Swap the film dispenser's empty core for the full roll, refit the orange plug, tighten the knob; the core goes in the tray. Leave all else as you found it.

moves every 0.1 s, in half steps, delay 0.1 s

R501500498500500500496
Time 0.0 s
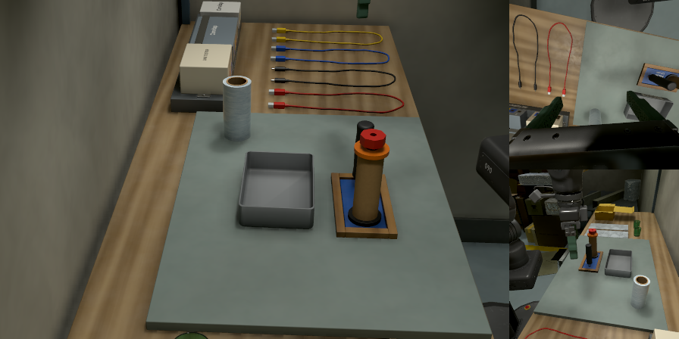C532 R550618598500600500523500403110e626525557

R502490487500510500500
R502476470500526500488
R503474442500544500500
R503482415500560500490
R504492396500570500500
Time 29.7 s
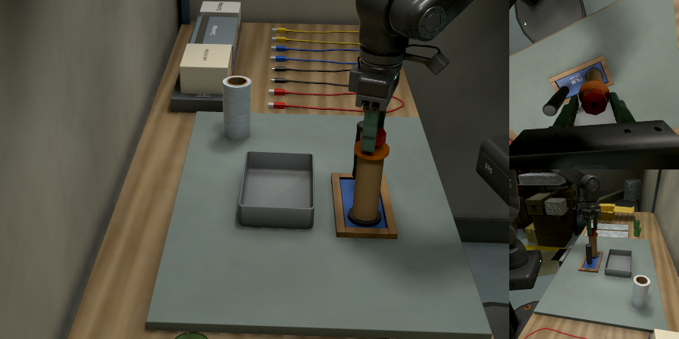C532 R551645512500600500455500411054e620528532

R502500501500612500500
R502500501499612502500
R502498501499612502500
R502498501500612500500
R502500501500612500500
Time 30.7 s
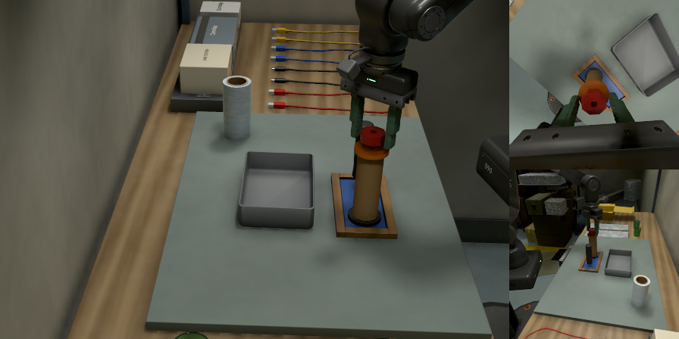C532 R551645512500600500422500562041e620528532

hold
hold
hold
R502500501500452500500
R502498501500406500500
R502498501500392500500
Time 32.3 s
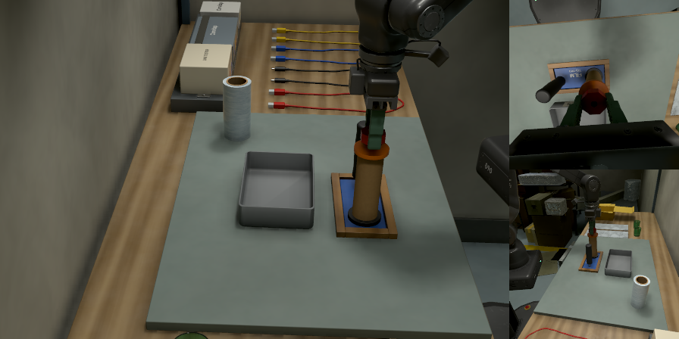C532 R551645511500600500507500400038e620528532

R502498501502390501500
R502498501502390501500
R502498501502390501500
R502498501502390501500
R502498501500390500500
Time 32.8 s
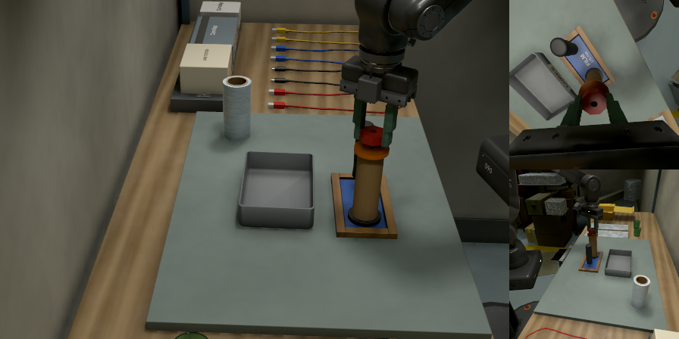C532 R551645511500600500589500455038e620528532

R502500501500390500500
R502498501499396502500
R502494501499436502500
R502492501500478500500
R502494501
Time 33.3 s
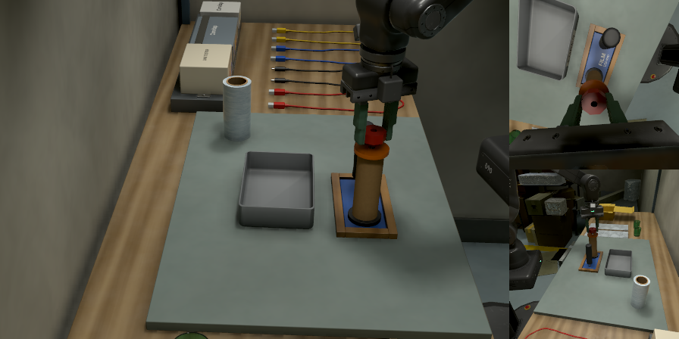C532 R551644511500600500594500533038e621528532

R502496501
hold
hold
R500478500
R498460493
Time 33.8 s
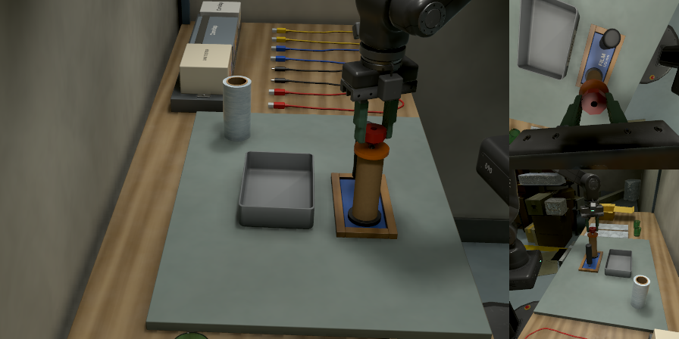C532 R551644511500600500594500534038e621528532

R488466476
R475488457
R464518441
R458544432
R460562433
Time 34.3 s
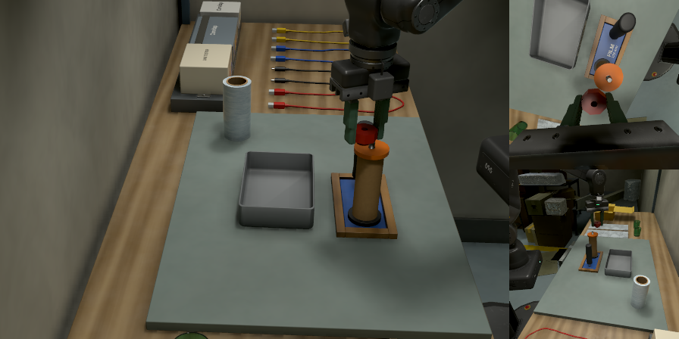C532 R545641501500600500594499534038e618529529

R465574440
R469582450
R475588459
R482594470
R488594479
